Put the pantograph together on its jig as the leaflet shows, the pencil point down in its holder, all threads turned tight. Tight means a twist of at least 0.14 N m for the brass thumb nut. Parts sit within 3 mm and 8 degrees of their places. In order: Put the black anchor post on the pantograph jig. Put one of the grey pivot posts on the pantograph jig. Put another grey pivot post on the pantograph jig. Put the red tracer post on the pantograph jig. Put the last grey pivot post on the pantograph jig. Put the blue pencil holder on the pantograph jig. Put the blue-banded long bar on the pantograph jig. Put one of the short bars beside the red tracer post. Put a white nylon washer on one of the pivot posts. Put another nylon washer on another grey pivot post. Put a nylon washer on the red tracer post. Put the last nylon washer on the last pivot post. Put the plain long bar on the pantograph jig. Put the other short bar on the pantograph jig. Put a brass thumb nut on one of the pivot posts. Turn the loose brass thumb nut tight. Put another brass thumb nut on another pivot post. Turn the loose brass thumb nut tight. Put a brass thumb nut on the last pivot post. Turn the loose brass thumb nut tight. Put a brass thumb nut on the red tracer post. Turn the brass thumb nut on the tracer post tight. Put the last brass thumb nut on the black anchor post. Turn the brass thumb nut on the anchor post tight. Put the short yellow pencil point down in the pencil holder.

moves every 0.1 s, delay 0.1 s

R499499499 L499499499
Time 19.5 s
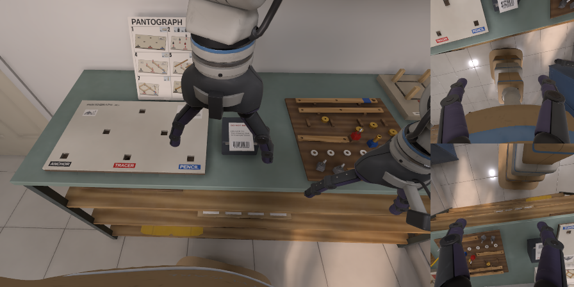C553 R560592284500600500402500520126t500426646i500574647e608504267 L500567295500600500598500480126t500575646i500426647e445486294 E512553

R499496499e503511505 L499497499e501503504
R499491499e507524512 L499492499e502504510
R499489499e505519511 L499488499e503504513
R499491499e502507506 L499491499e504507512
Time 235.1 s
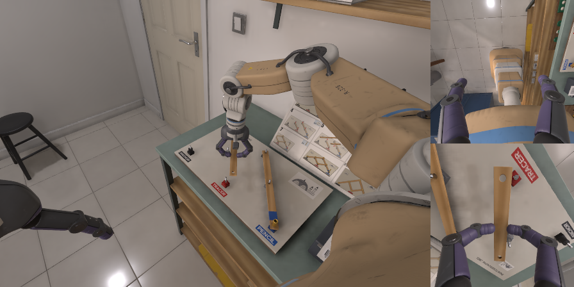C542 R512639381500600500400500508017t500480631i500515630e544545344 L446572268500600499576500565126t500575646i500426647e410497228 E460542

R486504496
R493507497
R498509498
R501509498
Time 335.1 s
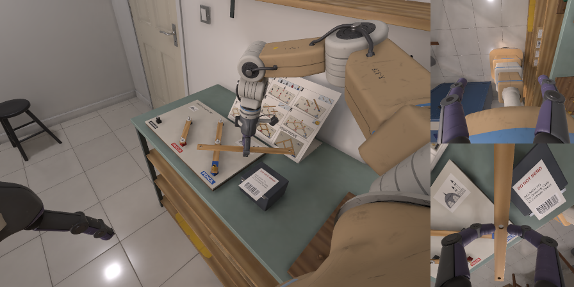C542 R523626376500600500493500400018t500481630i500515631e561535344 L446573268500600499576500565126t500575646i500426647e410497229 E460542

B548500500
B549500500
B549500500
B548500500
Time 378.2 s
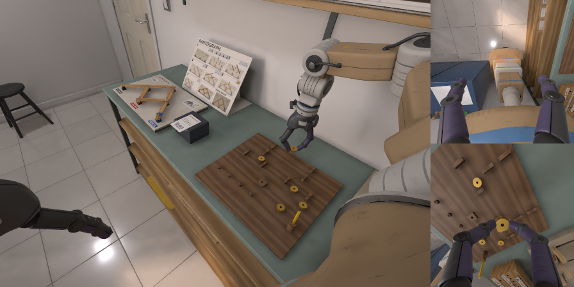C542 R564625379500600500599500513019t500482646i500518646e588537335 L445572268500600499576500565126t500575646i500426647e410497228 E460542

B513500500
B516500500
B519500500
B522500500
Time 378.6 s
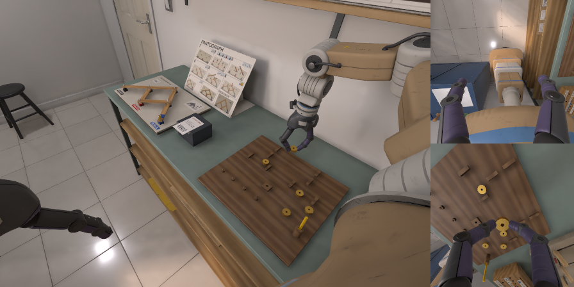C542 R565625379500600500599500513019t500482646i500518646e588537334 L446572268500600499576500565126t500575646i500426647e410497228 E460542

B525500500
B526500500
B529500500
B531500500
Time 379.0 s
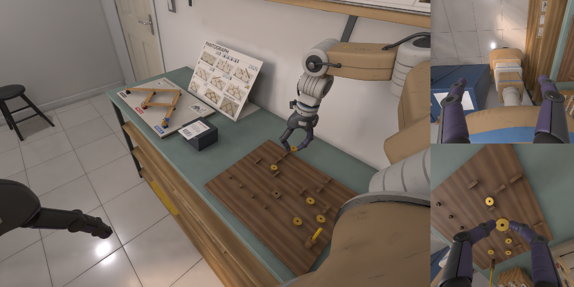C542 R565625378500600500599500513019t500482646i500518646e588537334 L446572268500600499576500565126t500575646i500426647e410497228 E460542

B534500499
B536500499
B538500500
B540500500
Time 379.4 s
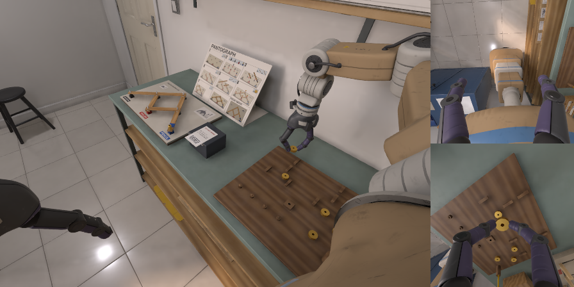C542 R565625379500600500599500513019t500482646i500518646e588537334 L446572268500600499576500565126t500575646i500426647e410497228 E460542

B541500500
B544500500
B546500500
B546500500
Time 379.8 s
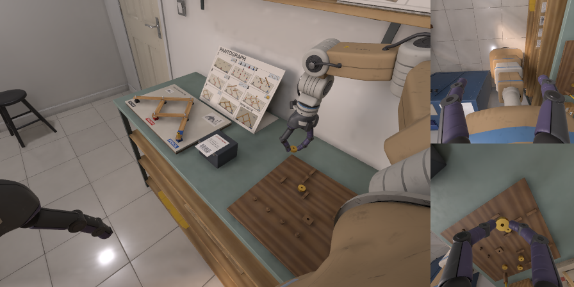C542 R565625379500600500599500513019t500482646i500518646e588537334 L446572268500600499576500565126t500575646i500426647e410497228 E460542

B547500500
B549500500
B549500500
B551500499
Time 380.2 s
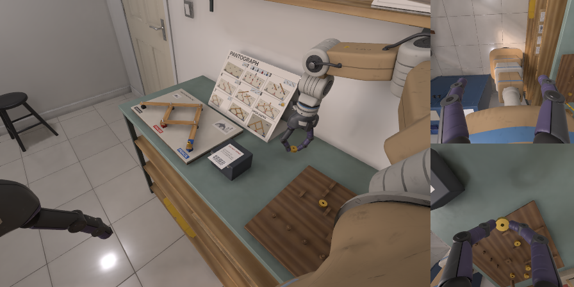C542 R565625378500600500599500513019t500482646i500518646e588537334 L446572268500600499576500565126t500575646i500426647e410497228 E460542

B551500499
B551500500
B552500500
B553500500
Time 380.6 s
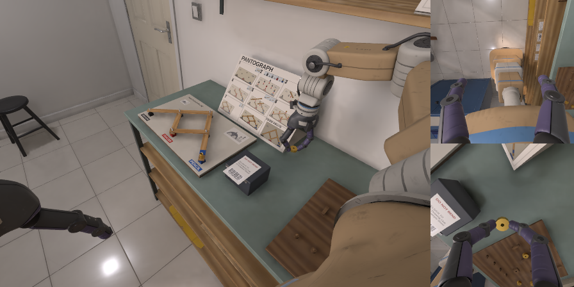C542 R565625378500600500599500513019t500482646i500518646e588537334 L446572268500600499576500565126t500575646i500426647e410497228 E460542

B552500500
B552500500
B552500500
B551500500
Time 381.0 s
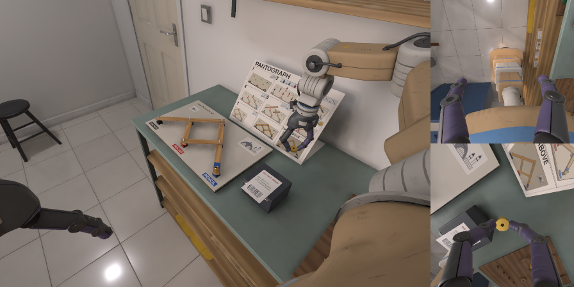C542 R565625378500600500599500513019t500482646i500518646e589537334 L446572268500600499576500565126t500575646i500426647e410497228 E460542

B551500500
B551500499
B548500499
B548500500
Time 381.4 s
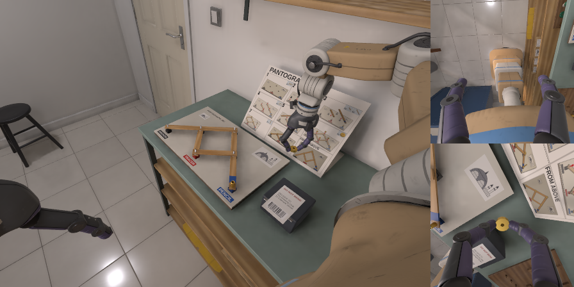C542 R565625378500600500599500513019t500482646i500518646e589537334 L446572268500600499576500565126t500575646i500426647e410497228 E460542

B547500500
B547500500
B545500500
B543500500
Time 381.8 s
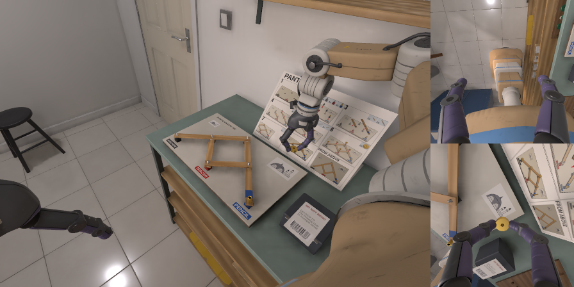C542 R565625378500600500599500513019t500482646i500518646e589537334 L446572268500600499576500565126t500575646i500426647e410497228 E460542

B541500500
B539500500
B539500500
B536500500
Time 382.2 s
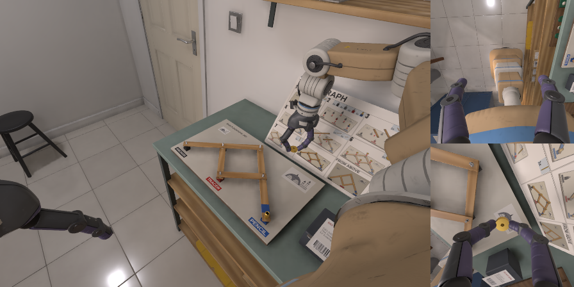C542 R565625378500600500599500513019t500482646i500518646e589537334 L446572268500600499576500565126t500575646i500426647e410497228 E460542

B533500500
B531500499
B529500499
B526500500
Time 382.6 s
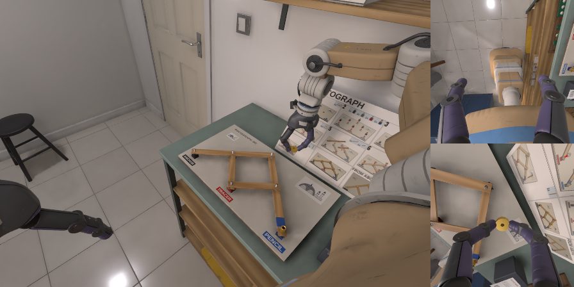C542 R565625378500600500599500513019t500482646i500518646e589537334 L446572268500600499576500565126t500575646i500426647e410497228 E460542

B524500500
B521500500
B519500500
B516500500
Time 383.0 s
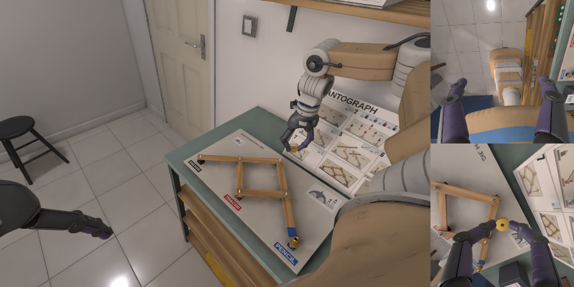C542 R565625378500600500599500513019t500482646i500518646e589537334 L446572268500600499576500565126t500575646i500426647e410497227 E460542

B514500500
B511500500
B508500500
B505500500
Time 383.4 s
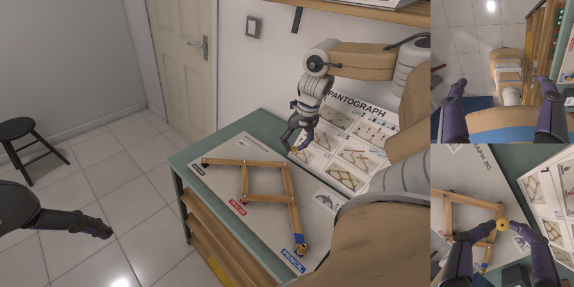C542 R565625378500600500599500513019t500482646i500518646e589537334 L446572268500600499576500565126t500575646i500426647e410497227 E460542

hold
hold
hold
R498509498
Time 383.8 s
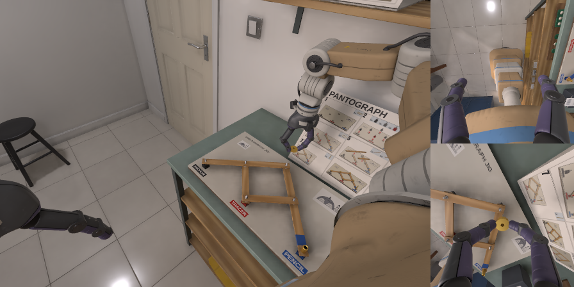C542 R565625378500600500599500513019t500482646i500518646e589537334 L446572268500600499576500565126t500575646i500426647e410497228 E460542

R497520498
R497524498
R497521498501499500500
R498512498
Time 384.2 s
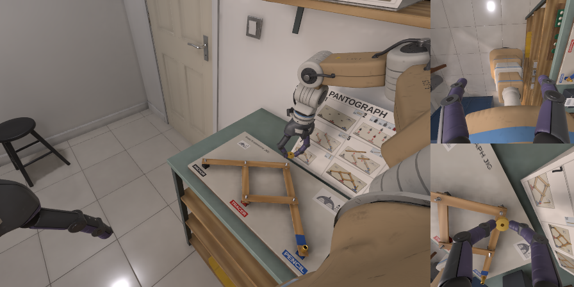C542 R564634378501600500599499514019t500482646i500518646e586539336 L446572268500600499576500565126t500575646i500426647e410497228 E460542

hold
hold
hold
hold
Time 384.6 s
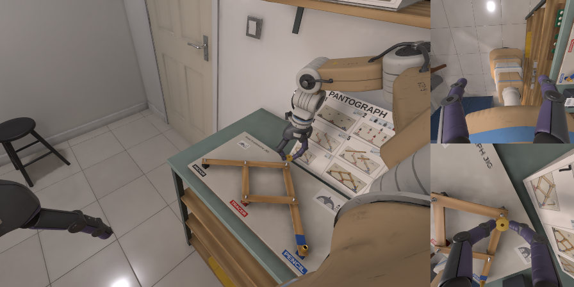C542 R563636378500600501599500514019t500482646i500518646e586540336 L446572268500600499576500565126t500575646i500426647e410497228 E460542

hold
R500498499
hold
R499498499
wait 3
R500506498
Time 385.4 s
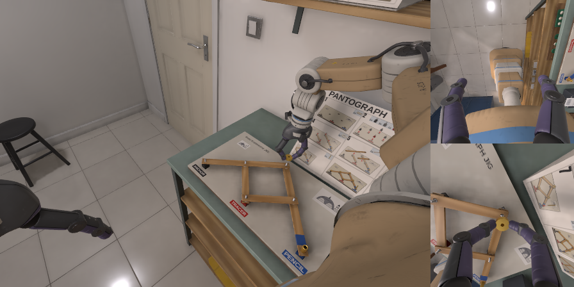C542 R563636379500600500599500514019t500482646i500518646e586540336 L446572268500600499576500565126t500575646i500426647e410497228 E460542

R500514498
R500516498
R500511498
R500505498
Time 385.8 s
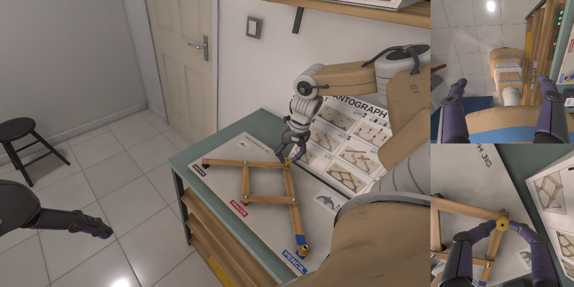C542 R563641378500600500599499514019t500482646i500518646e584542337 L446572268500600499576500565126t500575646i500426647e410497228 E460542

hold
hold
hold
R500499499500524500500i500486495
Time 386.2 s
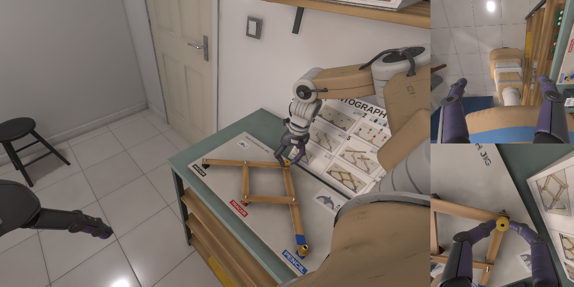C542 R563642379500600501599500514019t500482646i500518646e584542337 L446572268500600499576500565126t500575646i500426647e410497228 E460542

R500499499500547500500t500509497i500487496
R500499498500557500500t500508497i500488496
R500499498500558500500i500489496
R500499499500558500500t500507498i500490497
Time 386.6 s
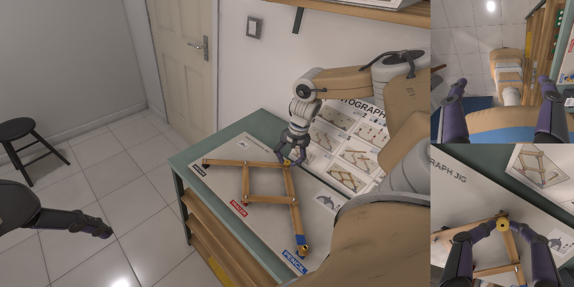C542 R563642379500600500583500444019t500482646i500518646e584544337 L446572268500600499576500565126t500575646i500426647e410497228 E460542

R500499499500559500500
R500499498501559500500
R500499498501557500500
R500499499500558500500
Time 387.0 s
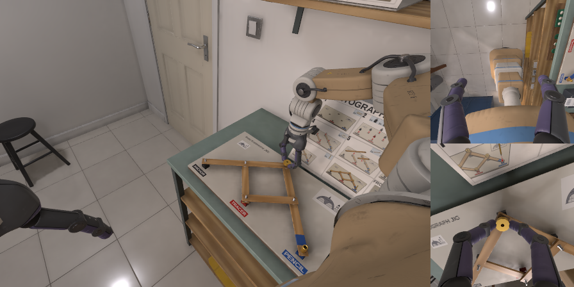C542 R563643379500600500513500401019t500482646i500518646e585546336 L446572268500600499576500565126t500575646i500426647e410497228 E460542

R500499499500558500500i500491498
R499499499500559500500t500506498
R500499498500558500500i500490497
R500499498500557500500
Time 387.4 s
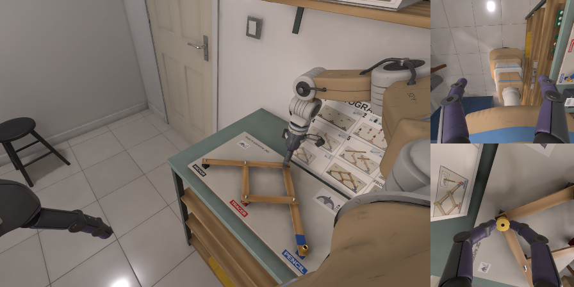C542 R563643379500600500434500425019t500482646i500519647e584548336 L446572268500600499576500565126t500575646i500426647e410497228 E460542

R500499498501557500500
R500499498501558500500e498501502
R500498498500558500500
R500498499500558501500
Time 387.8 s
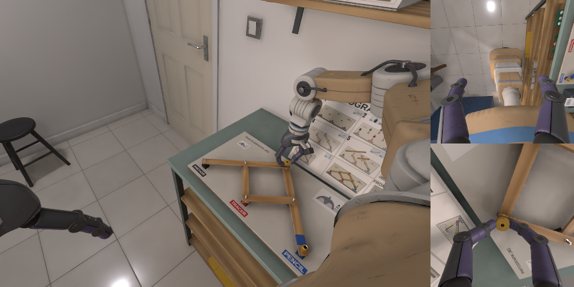C542 R563643379501600500400501499019t500482646i500518647e585548336 L446572268500600499576500565126t500575646i500426647e410497228 E460542

R500499498500558500500
R500499498500557500500
R500499498501558500500
R500499498501559500500
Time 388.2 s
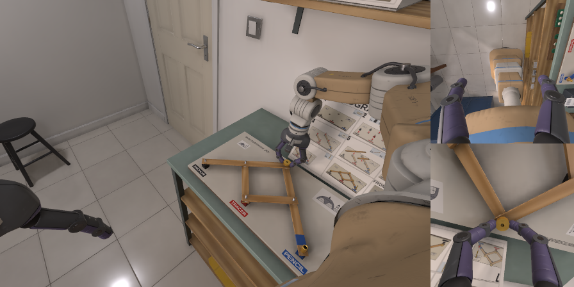C542 R563643379500600500431500573019t500482646i500518647e585550336 L446572268500600499576500565126t500575646i500426647e410497228 E460542

R500499498500559500500
R500499499500559500500
R499499498501559500500
R499499498501559500500e499500500
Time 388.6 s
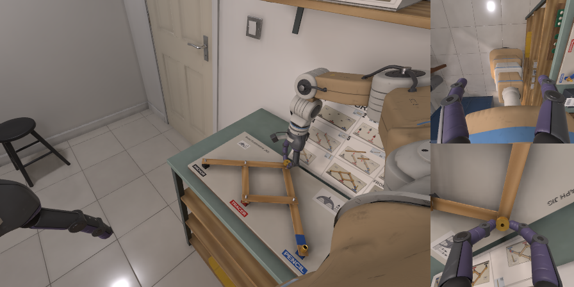C542 R563643379501600500510500600019t500482646i500518646e585552335 L446572268500600499576500565126t500575646i500426647e410497228 E460542

R500499498501554500500
R500498499500535500500
R500499498500513500500
hold
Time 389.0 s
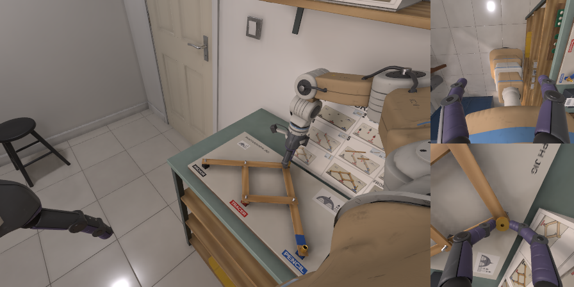C542 R563643379500600500558500581019t500482646i500518646e585552335 L446572268500600499576500565126t500575646i500426647e410497228 E460542

hold
Rt500505498i500493498
Rt500502499i500498499
Rt500499500i500501500
Rt500497500i500503500
Rt500495500i500505500
Rt500494500i500505500
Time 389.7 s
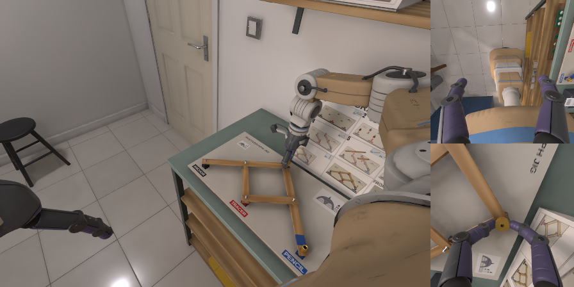C542 R563643379500600500558500582024t500479646i500520647e585552335 L446572268500600499576500565126t500575646i500426647e410497228 E460542

Rt500496500
hold
R500498498500496500500
R500498499500477500500
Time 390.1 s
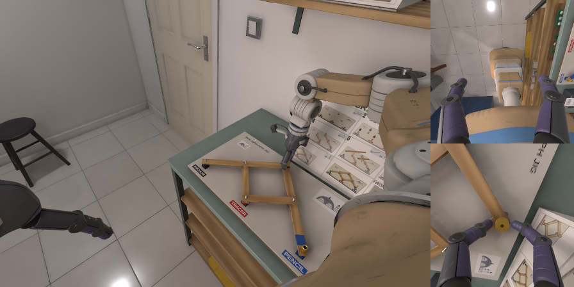C542 R563643379500600500557500582033t500475646i500525647e585552335 L446572268500600499576500565126t500575646i500426647e410497228 E460542

R499498499500456500500
R499497499500444500500
R500498498500441500500
R500498498500442500500
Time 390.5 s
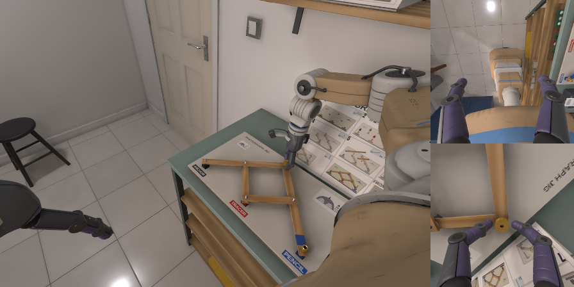C542 R563643379500600500498500600033t500475646i500525647e585551335 L446572268500600499576500565126t500575646i500426647e410497228 E460542

R500498498500442500500
R499498498500442500500
R499498498500442500500
R500497499500441500500e497495502
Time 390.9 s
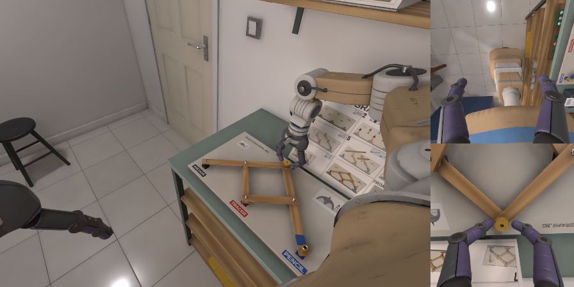C542 R563643379500600500424500566033t500475646i500525647e585550335 L446572268500600499576500565126t500575646i500426647e410497228 E460542

R501498498500442500500
R500498498500441500500
R500498498500441500500
R499497499500442500500
